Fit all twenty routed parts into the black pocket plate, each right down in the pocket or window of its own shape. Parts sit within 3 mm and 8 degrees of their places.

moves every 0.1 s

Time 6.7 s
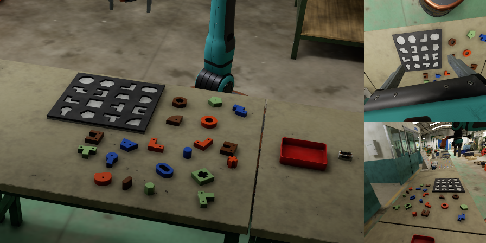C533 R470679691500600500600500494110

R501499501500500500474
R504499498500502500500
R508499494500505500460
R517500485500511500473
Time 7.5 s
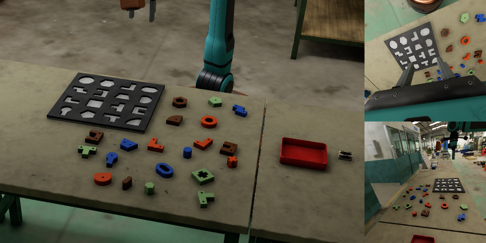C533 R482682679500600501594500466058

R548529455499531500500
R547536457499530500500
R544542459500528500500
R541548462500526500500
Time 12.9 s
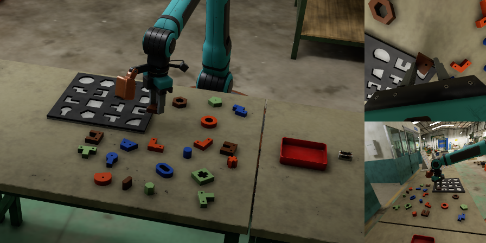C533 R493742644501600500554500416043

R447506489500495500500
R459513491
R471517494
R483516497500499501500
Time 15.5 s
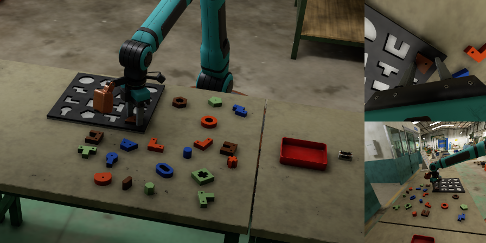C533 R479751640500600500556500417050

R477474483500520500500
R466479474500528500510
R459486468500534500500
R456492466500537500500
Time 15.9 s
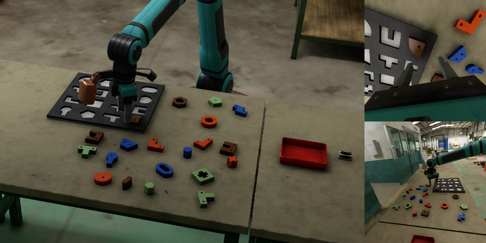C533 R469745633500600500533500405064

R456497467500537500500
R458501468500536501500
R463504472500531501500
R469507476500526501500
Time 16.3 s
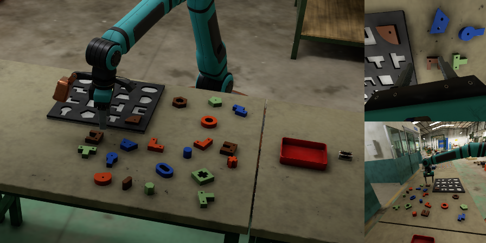C533 R455745623500600500493500400064

R477509483500519500500
R487510490
R494508496500506500500
R499504499
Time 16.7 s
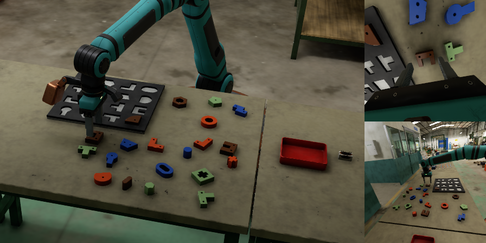C533 R449748618500600500477500403064

hold
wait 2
R501499501
hold
hold
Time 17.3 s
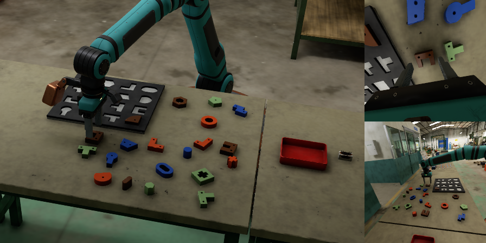C533 R449749618500600500476500403064

hold
hold
R502498501
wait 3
R501499501
R501502501
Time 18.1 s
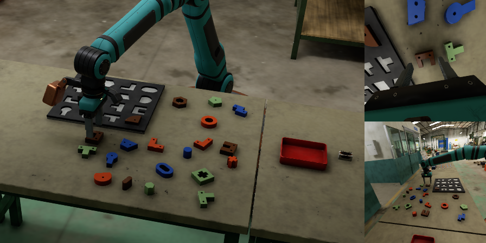C533 R449749618500600500476500403064

R501506502
R500510502
R500513502
R501512501
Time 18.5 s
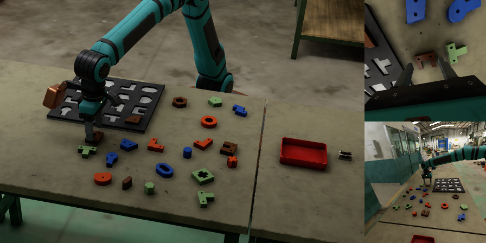C533 R449753618500600500476500403064

R501510501
R501507501
hold
R501501501
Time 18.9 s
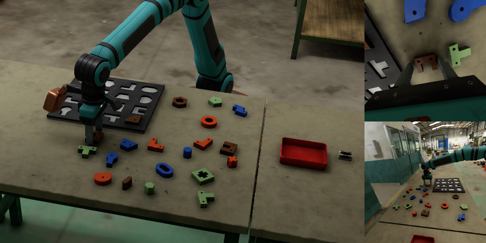C533 R449755618500600500476500403064

hold
R501499500500500500460
R501499500500500500460
R501498501500500500460
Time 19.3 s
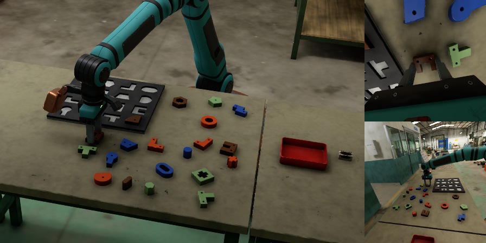C533 R449755618500600500476500403049

R501498501499500501490
R501497501499500501490
R501492501500500500490
R501486502500500500500
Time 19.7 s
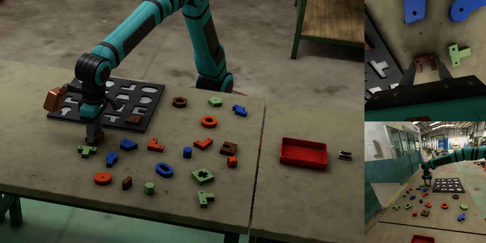C533 R449754618500600500476500403049

R500476511
R499468522
R498467540500499500500
R498471555500498500500
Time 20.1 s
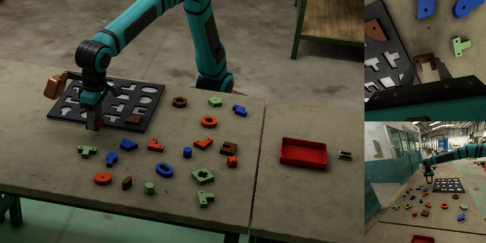C533 R449746626500600500476500403049

R497480566
R497487571500498500500
R497493573500498500500
R496496574500497500500
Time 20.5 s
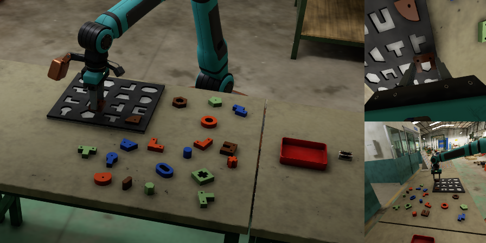C533 R448742648500600499478499402049

R496498574
R497500574501498501500
R497503571501498501500
R497507565
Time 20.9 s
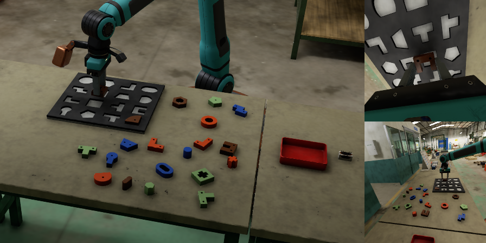C533 R447743671500600499481499402049

R498512553500498500500
R499516541
R499517526
R500515514
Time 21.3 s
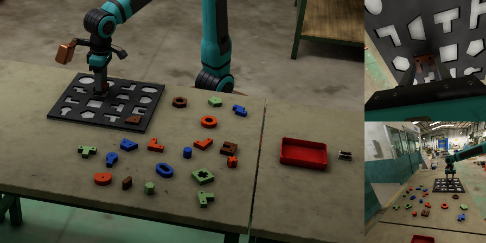C533 R446748684500600499482499402049

hold
R501505502
hold
hold
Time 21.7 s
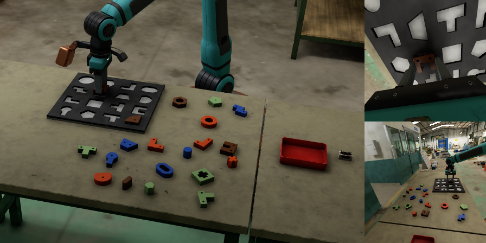C533 R446750684500600499482500402049

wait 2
R500500501
R499501501
R499504501
R500505501
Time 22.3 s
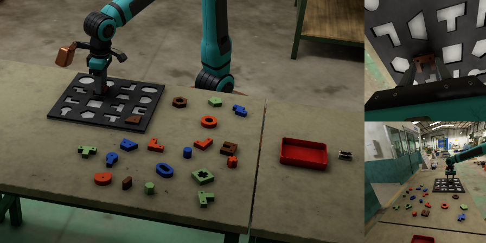C533 R446751684500600500482500402049

R501506500
R501507501
R501505501
hold
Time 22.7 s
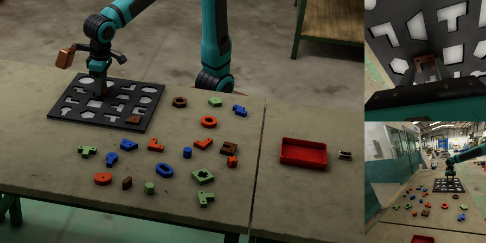C533 R446752684501600500482500402049

R501499501
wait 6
R500500501
R500502501
R500504501
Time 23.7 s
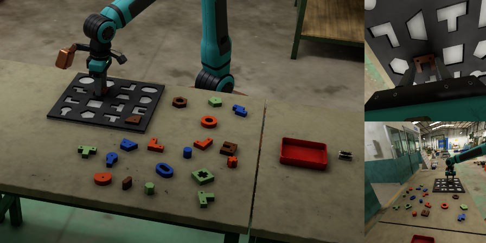C533 R446752684501600500482500402049

R500506501
hold
hold
hold
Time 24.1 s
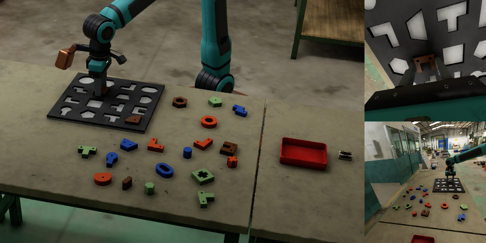C533 R446753684501600499482500402049

R501505501
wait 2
R501504501
R501501501
R501499501
R501497501
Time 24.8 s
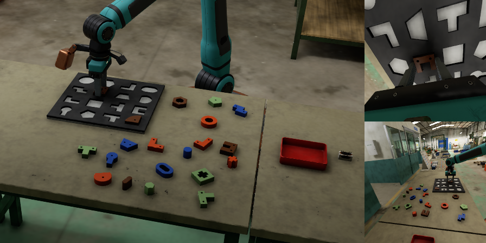C533 R446753684501600500482500402049

R500497501500500501500
hold
R500500501
R500502501
R500503501
hold
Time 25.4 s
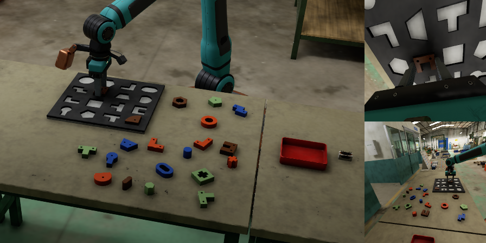C533 R446753684501600500482500402049

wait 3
R500503501
R500504501
hold
hold
R500502501
R500500501500500501510
R500500501500500501507
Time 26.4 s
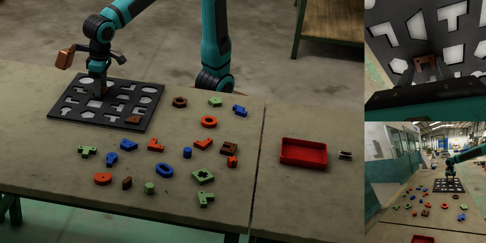C533 R445753684501600500482500402059

hold
hold
R502496501500500501500
R501494501
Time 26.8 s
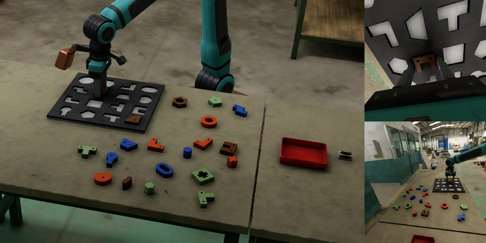C533 R445753684500600500482500402056

R503490501
R513482500500497500500
R526476499500494500503
R544475497500489500500
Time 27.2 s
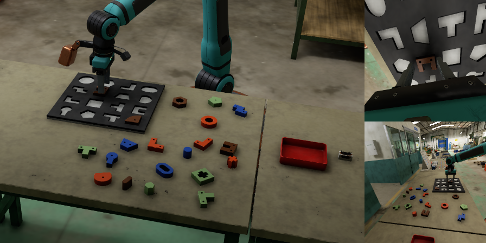C533 R450748684500600500486500401059

R559480496500486500505
R568487495500483500500
R573493495500482500500
R574496495500482500500
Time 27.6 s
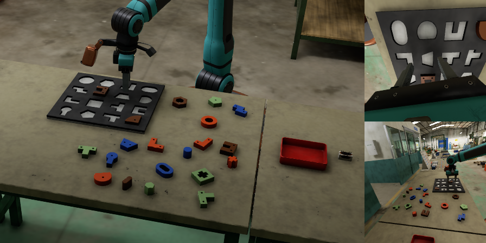C533 R471744681499600500504500400062

R575498496500482499500
R575498496500482499500
R574500496500482499500
R571501496500482499500
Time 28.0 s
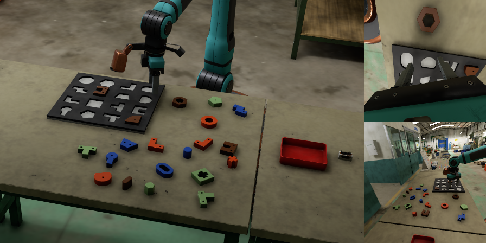C533 R494744679499600500524500403062

R567503496500483499500
R557506497500486499500
R547509498499489499500
R531511499499493499500
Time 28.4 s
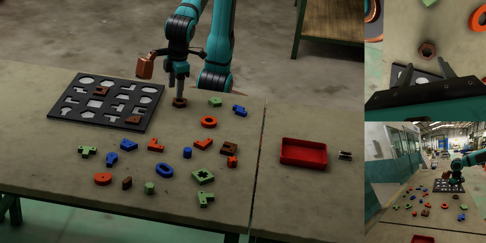C533 R512746678499600500539500408062

R518511500
R508508500500498499500
hold
hold
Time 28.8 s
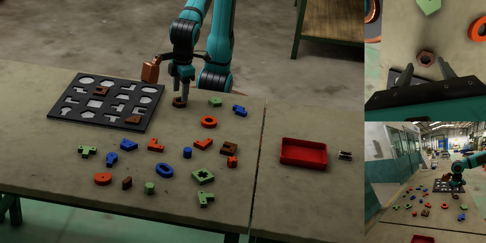C533 R515749678500600500541500409062

hold
hold
R500503500
R500507500
R500511500
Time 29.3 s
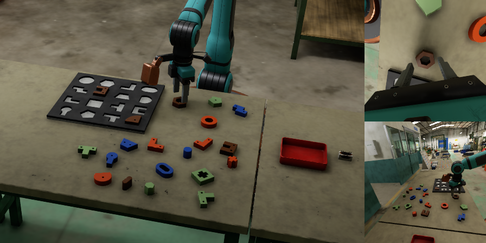C533 R515750678500600500541500409062

R501513501
R501513501
R500511501
R500507500
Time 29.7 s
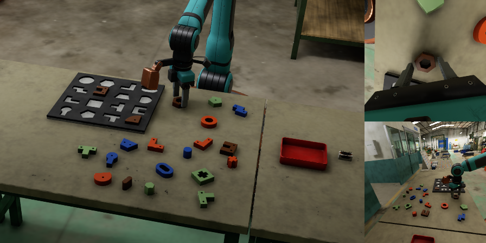C533 R515754678500600500541500409062

R500504500
hold
hold
R500499501500500500460
